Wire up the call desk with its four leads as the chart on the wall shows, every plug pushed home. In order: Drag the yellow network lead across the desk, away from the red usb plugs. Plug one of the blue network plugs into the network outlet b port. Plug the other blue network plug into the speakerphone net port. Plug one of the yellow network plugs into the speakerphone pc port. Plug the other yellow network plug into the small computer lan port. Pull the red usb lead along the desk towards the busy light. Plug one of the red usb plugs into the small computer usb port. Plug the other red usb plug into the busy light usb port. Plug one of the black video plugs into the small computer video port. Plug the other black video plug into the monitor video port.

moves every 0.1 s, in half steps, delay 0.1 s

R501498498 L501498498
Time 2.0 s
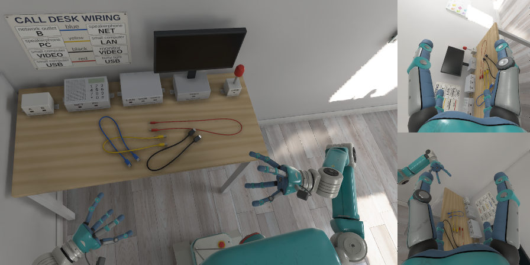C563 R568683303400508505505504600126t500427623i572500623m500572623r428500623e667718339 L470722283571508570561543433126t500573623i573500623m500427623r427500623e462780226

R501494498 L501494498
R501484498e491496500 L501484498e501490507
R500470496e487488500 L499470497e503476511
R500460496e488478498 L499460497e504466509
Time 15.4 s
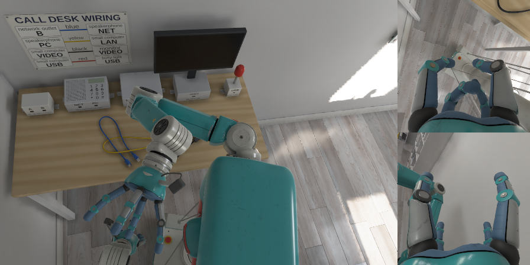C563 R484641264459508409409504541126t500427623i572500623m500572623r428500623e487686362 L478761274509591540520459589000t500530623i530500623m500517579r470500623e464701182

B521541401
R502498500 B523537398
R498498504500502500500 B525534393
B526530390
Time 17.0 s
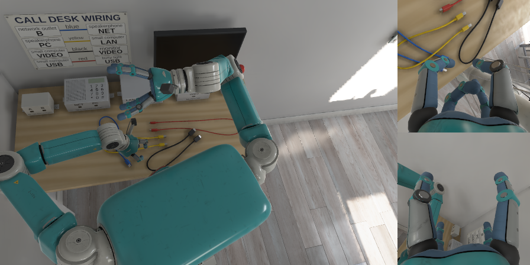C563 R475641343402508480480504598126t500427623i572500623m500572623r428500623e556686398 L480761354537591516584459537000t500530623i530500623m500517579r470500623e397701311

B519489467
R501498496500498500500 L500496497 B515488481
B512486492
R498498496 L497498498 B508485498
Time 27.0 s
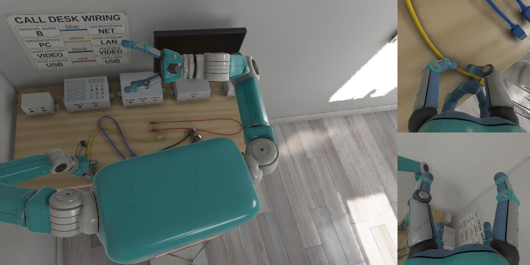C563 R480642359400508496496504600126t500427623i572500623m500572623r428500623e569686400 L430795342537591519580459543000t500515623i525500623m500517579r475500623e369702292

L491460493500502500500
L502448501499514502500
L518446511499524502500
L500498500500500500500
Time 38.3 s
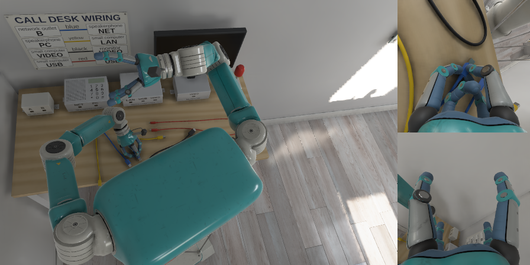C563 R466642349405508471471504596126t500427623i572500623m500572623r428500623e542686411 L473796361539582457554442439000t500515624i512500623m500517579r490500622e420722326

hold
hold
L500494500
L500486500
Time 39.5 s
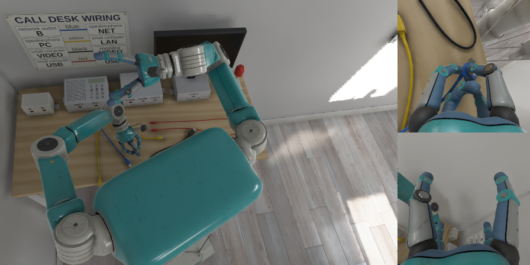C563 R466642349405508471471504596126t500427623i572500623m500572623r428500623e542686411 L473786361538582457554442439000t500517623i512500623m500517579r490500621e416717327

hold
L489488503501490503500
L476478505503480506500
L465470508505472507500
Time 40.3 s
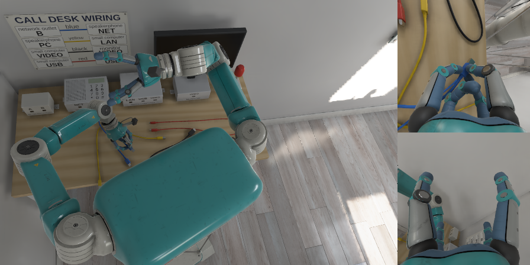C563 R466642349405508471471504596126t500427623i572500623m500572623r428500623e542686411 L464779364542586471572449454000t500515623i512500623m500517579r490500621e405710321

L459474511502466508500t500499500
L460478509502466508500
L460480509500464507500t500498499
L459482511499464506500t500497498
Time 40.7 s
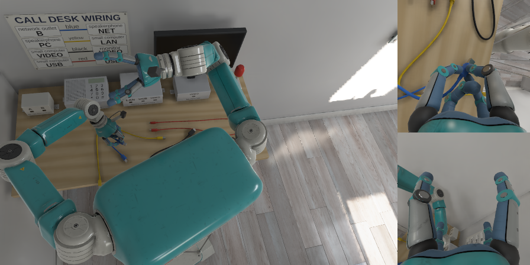C563 R466642349405508471471504596126t500427623i572500623m500572623r428500623e542686411 L455774367543589485585455474000t500515623i512500623m500517579r490500621e397705315

L459486511499464506500t500496497e479476481
L460488509499464506500t500495497
L460488509500464504500
L459490511500464504500
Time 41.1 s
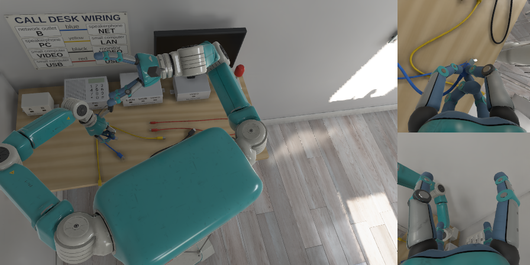C563 R466642349405508471471504596126t500427623i572500623m500572623r428500623e543686411 L446771370541591496591459499000t500513622i512500623m500517579r490500621e392700311

L459492511498464503500
L459492511498464503500
L459494511498464503500
L462496510499464502500
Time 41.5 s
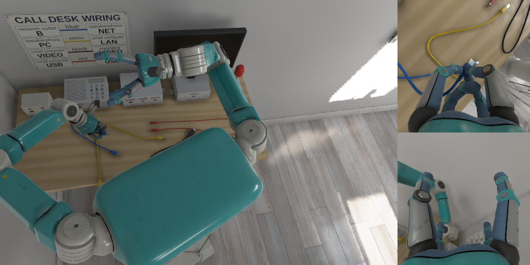C563 R466642349405508471471504596126t500427623i572500623m500572623r428500623e543686411 L436769373538592506589461525000t500512621i512500623m500517579r490500621e388698306

L459496511500464500500
L459498511498464499500
L459500511498464499500
L459502511501464498500
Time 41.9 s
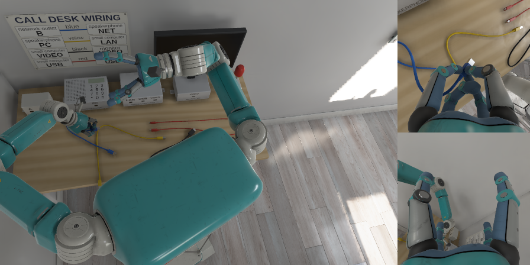C563 R466642349405508471471504596126t500427623i572500623m500572623r428500623e543686411 L427769376535592516579462548000t500512621i512500623m500517579r490500621e386696303

L459502511501464498500
L460502509501464498500
L459504511502464497500
L461506512504464498500
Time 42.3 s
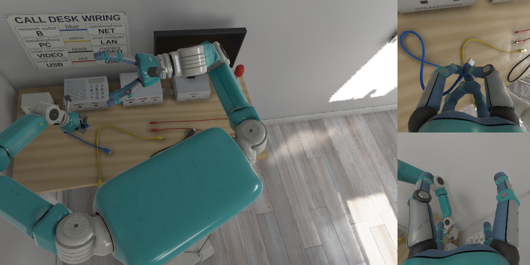C563 R466642349405508471471504596126t500427623i572500623m500572623r428500623e543686411 L418770378531592525562461568000t500512621i512500623m500517579r490500621e384696299

L462508510504464498500
L462510510505464496500
L460512509505464496500
L460512509506464497500
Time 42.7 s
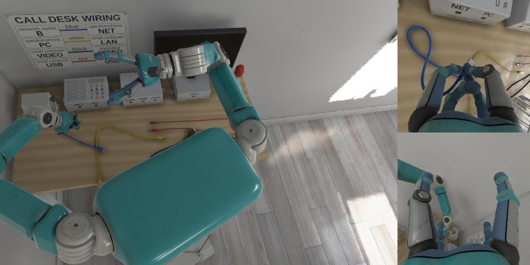C563 R466642349405508471471504596126t500427623i572500623m500572623r428500623e543686411 L409773381525590535540457581000t500512621i512500623m500517579r490500621e383697296

L462516510508464498500e498502496
L462520510509464496500
L462522510509464496500
L462526510510466499500
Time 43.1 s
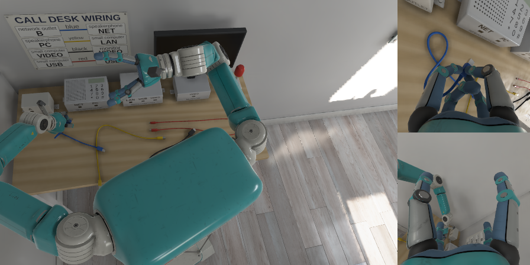C563 R466642349405508471471504596126t500427623i572500623m500572623r428500623e542686411 L400777384517587546516451586000t500512621i512500623m500517579r490500621e382698295

L463530511510466499500
L463532511510464499500
L464530509512464500500
L470526508510470499500
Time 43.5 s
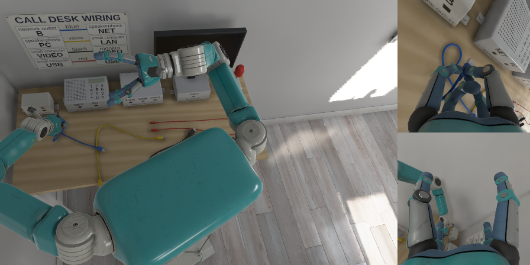C563 R466642349405508471471504596126t500427623i572500623m500572623r428500623e542686411 L391783387504583555493445583000t500512621i512500623m500517579r490500621e383702295

L475520506508476498500
L486510504
L496502500503496499500
hold
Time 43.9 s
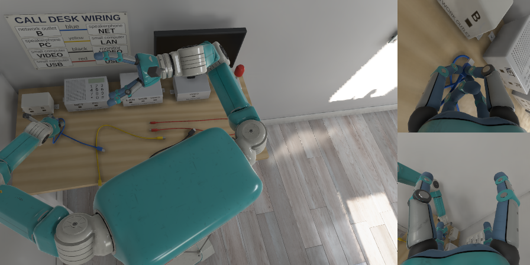C563 R466642349405508471471504596126t500427623i572500623m500572623r428500623e542686411 L386788388495580560479440577000t500512621i512500623m500517579r490500621e384708294

hold
Lt500509500
Lt500525501
Lt500536505
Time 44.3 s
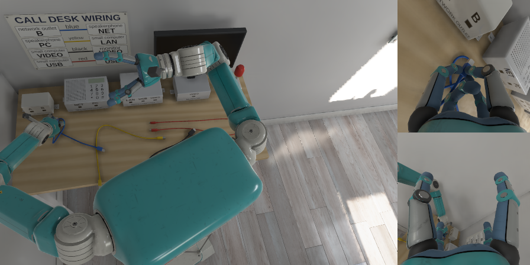C563 R466642349405508471471504596126t500427623i572500623m500572623r428500623e542686411 L386788388495579561478440577000t500513621i512500623m500517579r490500621e384708294

Lt500540501
Lt500537496
Lt500530494
Lt500520495
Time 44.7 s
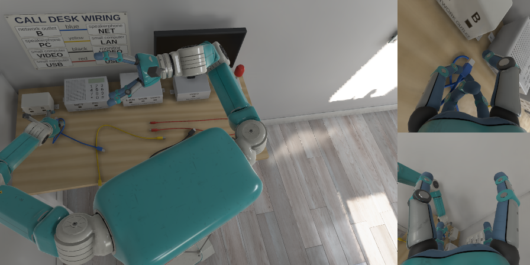C563 R466642349405508471471504596126t500427623i572500623m500572623r428500623e542686411 L386788388495579561478440577026t500556623i512500623m500517579r490500621e384708294

Lt500513497
Lt500511497
Lt500510496
Lt500510496
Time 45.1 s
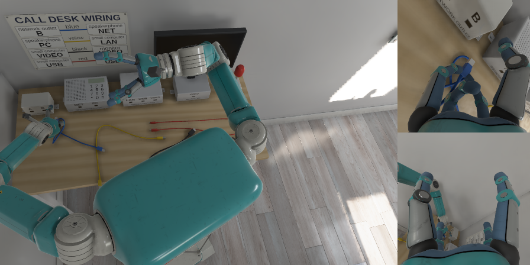C563 R466642349405508471471504596126t500427623i572500623m500572623r428500623e542686411 L386788388495579561478440577048t500579618i512500623m500517579r490500621e384708294

hold
L498496499
L484496504502500501500
L468496511
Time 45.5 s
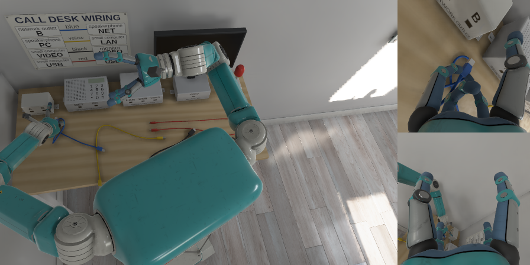C563 R466642349405508471471504596126t500427623i572500623m500572623r428500623e542686411 L386788388495579561478440577058t500589614i512500623m500517579r490500621e384708294

L459496515502500501500
L454496515503500502500
L457496514503500502500
L463496511503500502500
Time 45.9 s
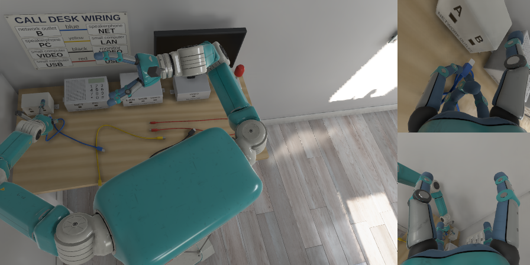C563 R466642349405508471471504596126t500427623i572500623m500572623r428500623e542686411 L377788391495578562479439576058t500589614i512500623m500517579r490500621e385708297

L480496507e506504506
Le502498504
hold
hold
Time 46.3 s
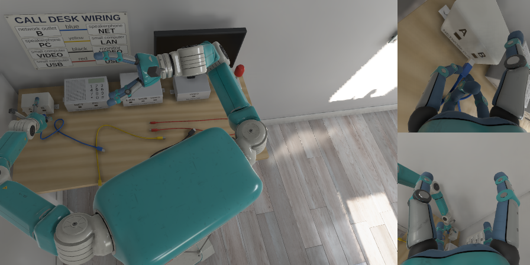C563 R466642349405508471471504596126t500427623i572500623m500572623r428500623e542686411 L372788393494577563479437575058t500589614i512500623m500517579r490500621e386709298

L496498507497502498500
L496500514493502496500
L500500512493502496500
L500496507
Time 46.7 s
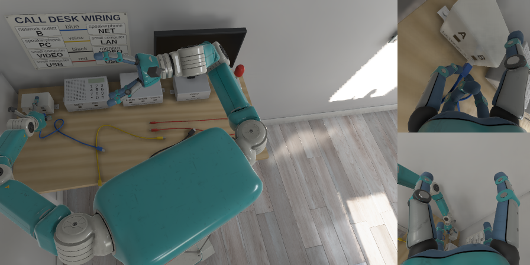C563 R466642349405508471471504596126t500427623i572500623m500572623r428500623e542686411 L372788395496579561479440577058t500589614i512500623m500517579r490500621e388711300

L500496504
L498494503
L501496503
hold
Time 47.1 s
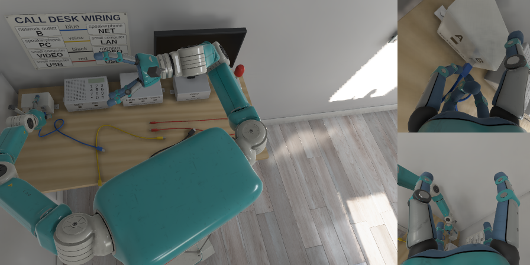C563 R466642349405508471471504596126t500427623i572500623m500572623r428500623e542686411 L371788396497580560479441578058t500589614i512500623m500517579r490500621e389712302

L501498503
L500496504
hold
hold
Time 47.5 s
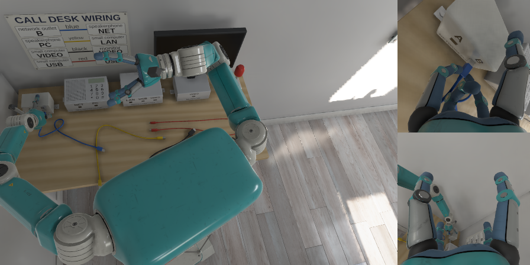C563 R466642349405508471471504596126t500427623i572500623m500572623r428500623e542686411 L371788397497580559479441578058t500589614i512500623m500517579r490500621e390712302

hold
L501496510
L502496513
L502494513
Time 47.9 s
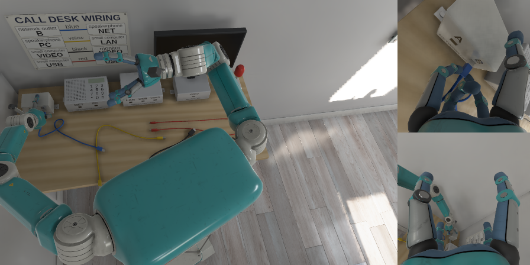C563 R466642349405508471471504596126t500427623i572500623m500572623r428500623e542686411 L371788397497581559479442578058t500589614i512500622m500517579r490500621e390712303

L502494513
hold
hold
L503494515
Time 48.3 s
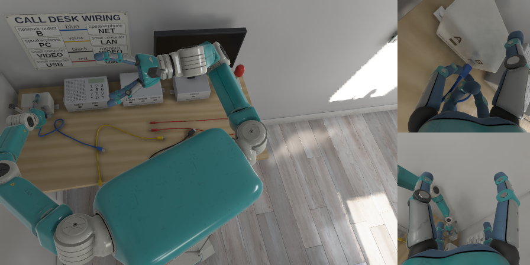C563 R466642349405508471471504596126t500427623i572500623m500572623r428500623e542686411 L371788397497581559479442579058t500589614i512500622m500517579r490500621e390713303

L502494517
L502494517
hold
hold
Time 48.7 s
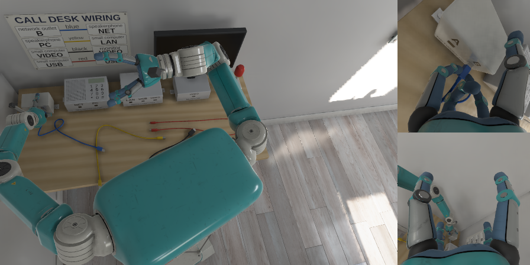C563 R466642349405508471471504596126t500427623i572500623m500572623r428500623e542686411 L371788398496581559479442579058t500589614i512500622m500517579r490500621e391713304

L502494508
hold
hold
L502496504
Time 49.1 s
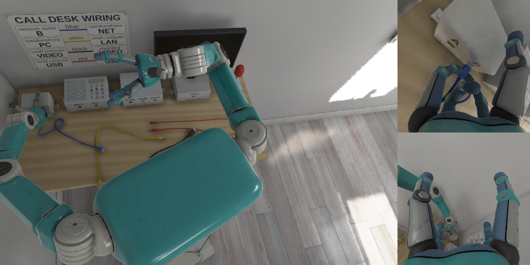C563 R466642349405508471471504596126t500427623i572500623m500572623r428500623e542686411 L371788398496581559479442579058t500589614i512500622m500517579r490500621e391713305

L502496501
hold
L502496501
hold
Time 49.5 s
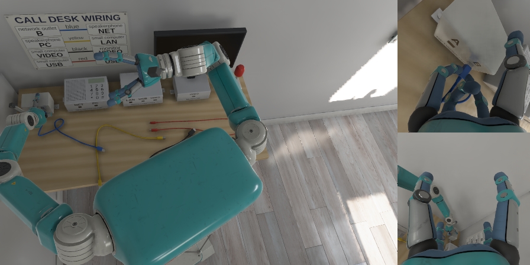C563 R466642349405508471471504596126t500427623i572500623m500572623r428500623e542686411 L371788398496580559479441578058t500589614i512500622m500517579r490500621e391713304

hold
Lt500503498i511500499r489500499
hold
hold
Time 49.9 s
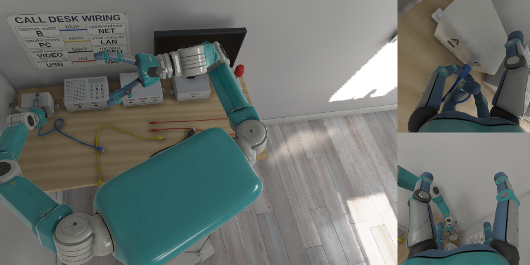C563 R466642349405508471471504596126t500427623i572500623m500572623r428500623e542686411 L371788398496580559479441578059t500589614i513500622m500517579r489500621e391713304

Lt500501499i510500500r488500500
Lt500501499i502500501r496500502
Lt500502498i499500501r500500502
Li496500502r503500503
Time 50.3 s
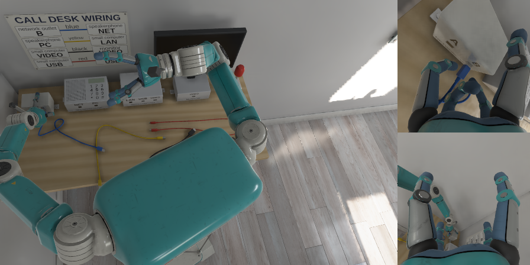C563 R466642349405508471471504596126t500427623i572500623m500572623r428500623e542686411 L371788399497580560479441578061t500592612i524500621m500517579r477500620e391713304

hold
hold
hold
hold
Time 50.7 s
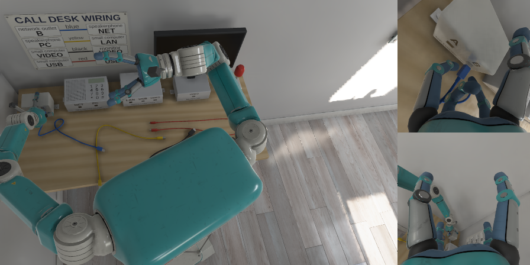C563 R466642349405508471471504596126t500427623i572500623m500572623r428500623e542686411 L371788399497580560479441578063t500593610i520500623m500517579r480500623e391713304

L502498492497500505500
L504498486496498511500
L505498484495498513500
L503498483496498511500e494470503
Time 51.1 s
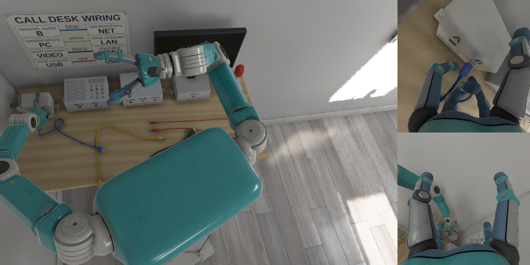C563 R466642349405508471471504596126t500427623i572500623m500572623r428500623e542686411 L371788397492581558482442579063t500593610i520500623m500517579r480500623e390711304

L503498488
hold
hold
hold
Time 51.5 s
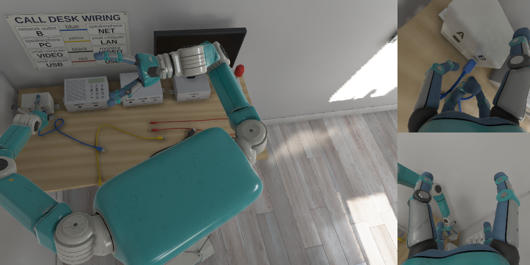C563 R466642349405508471471504596126t500427623i572500623m500572623r428500623e543686411 L372789395489582557483442580063t500593610i520500623m500517579r480500623e389707304

Li492500500r508500500
Li488500499r512500500
Li487500498r512500499
Li488500497r512500497
hold
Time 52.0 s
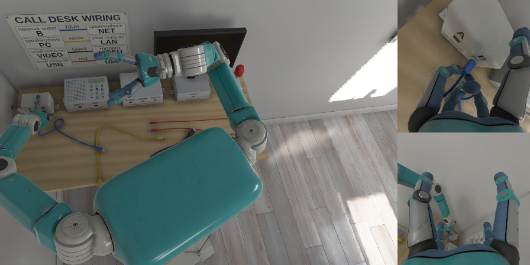C563 R466642349405508471471504596126t500427623i572500623m500572623r428500623e543686411 L372789395489582557483442580063t500593610i510500623m500517579r490500623e389707304

Li491500497r510500496
Li487500495r514500494
Li484500492r517500492
Li481500490r519500490
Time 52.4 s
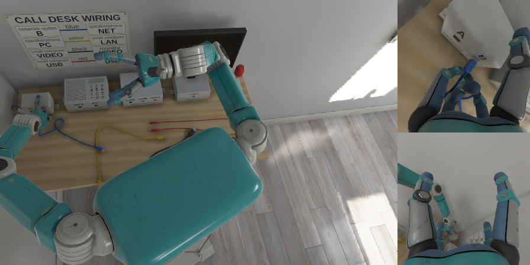C563 R466642349405508471471504596126t500427623i572500623m500572623r428500623e542686411 L372789395489582557483442580063t500593610i508500624m500517579r491500624e389707304

Li479500486r521500486
Lr522500486
hold
L501496503
L499496509
L500494516499502502500
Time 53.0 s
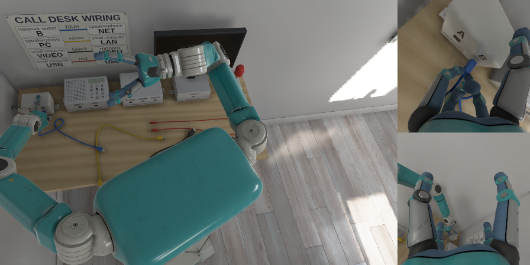C563 R466642349405508471471504596126t500427623i572500623m500572623r428500623e543686411 L372789395489582556483442580063t500593610i507500624m500517579r492500624e389707304

L500494521
L500492523i494500495r508500494
Li494500494r509500493
L503492515i492500494r510500493
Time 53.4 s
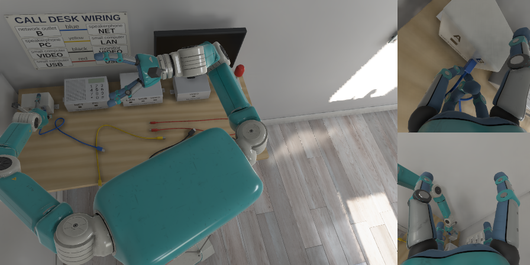C563 R467642349405508471471504596126t500427623i572500623m500572623r428500623e543686411 L371789397489583555484444581063t500593610i508500623m500517579r492500624e391708306

Li488500491r514500490
Li483500489r518500488
L501490514i481500489r520500487
L501488519
L500486523
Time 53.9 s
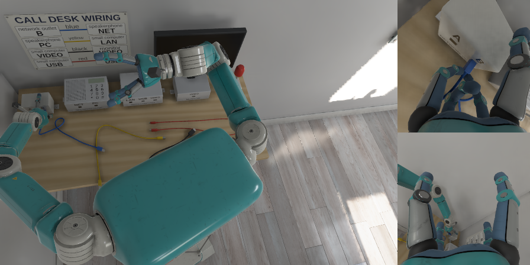C563 R466642349405508471471504596126t500427623i572500623m500572623r428500623e543686411 L371789397489583555484444581063t500593610i509500622m500517579r492500622e391709307

L501486526
R500498504 Li492500497r508500497
Li487500495r512500495
Li485500494r515500494
L502488524i485500494
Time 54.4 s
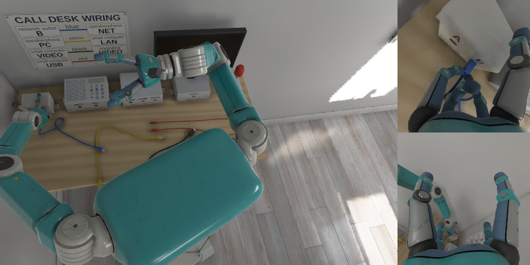C563 R467641348405508471471504596126t500427623i572500623m500572623r428500623e542686411 L371789397488583554484445582063t500593610i508500623m500517579r492500623e392709307

L502490517i483500491r517500492
L502492508i480500488r519500489
L503494499
L502496492
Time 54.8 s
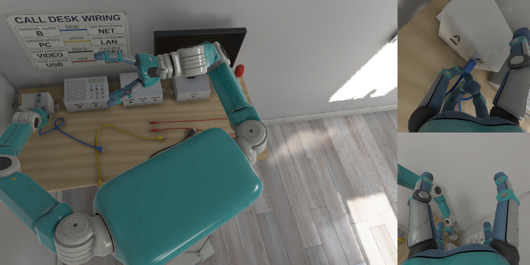C563 R466641349405508471471504596126t500427623i572500623m500572623r428500623e542686411 L371789397489582555484443581063t500593610i508500624m500517579r492500624e391708306

L503496490
Li494500494r507500494
Lr508500494
Li493500494r509500493
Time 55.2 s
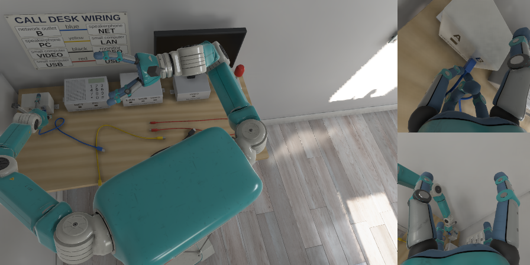C563 R466642349405508471471504596126t500427623i572500623m500572623r428500623e542686411 L371788396488582557484442580063t500593610i508500624m500517579r492500624e390707305

L501498494i505500498r495500498
Li511500500r489500500
Li511500499r489500499
Li514500501r486500501
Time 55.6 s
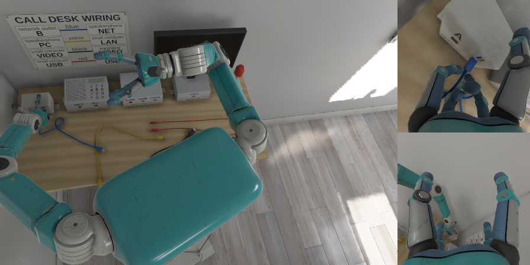C563 R466641349405508471471504596126t500427623i572500623m500572623r428500623e542686411 L372789396488582556484443580063t500593610i514500622m500517579r487500622e390707305

Li507500501r492500501
Li503500502r496500502
hold
hold
Li499500500r501500500
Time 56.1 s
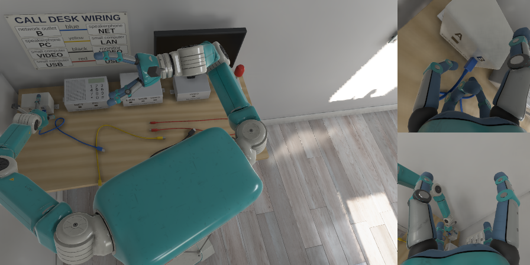C563 R466642349405508471471504596126t500427623i572500623m500572623r428500623e543686411 L372789396488582556484443580063t500593610i522500624m500517579r478500624e390707305

hold
hold
L503478490
L507460483498502499500
L514456480496514500500
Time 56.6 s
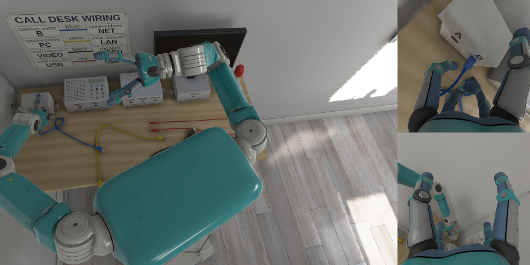C563 R466642349405508471471504596126t500427623i572500623m500572623r428500623e543686411 L372786395489582556484443581063t500593610i522500624m500517579r478500624e389705304

L523464481491526499500
L526472483488532500500
L530478485488536500500
L530482485488536500500
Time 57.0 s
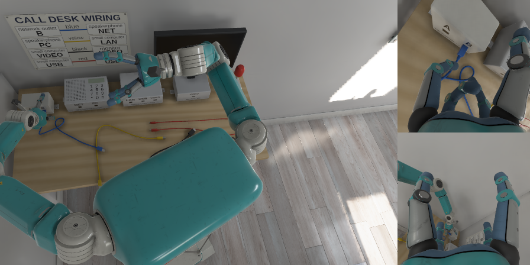C563 R466642349405508471471504596126t500427623i572500623m500572623r428500623e543686411 L377780391499586551500449586063t500593610i522500624m500517579r478500624e385700300

L530486485490536501500
L530488485492536502500
L530492485492536502500
L530494485493536500500
